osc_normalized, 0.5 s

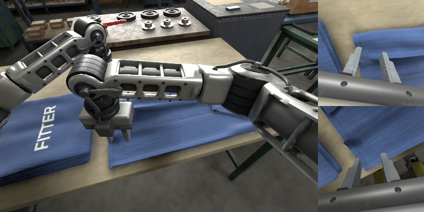R 332 112 884, 1 -4 -100, -4 -100 4, 38. L 513 165 885, 2 -5 -100, -6 -100 4, 37. Base. Head 0 49. Camera 118 0 1257, 66 0 -75, 0 -100 0

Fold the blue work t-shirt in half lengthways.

[-0.108, 0.071, -0.050, -0.045, 0.007, 0.260, 0.30, -0.093, 0.097, -0.055, -0.060, 0.014, 0.316, 0.32, 0.000, 0.000, 0.000, 0.000, 0.000]
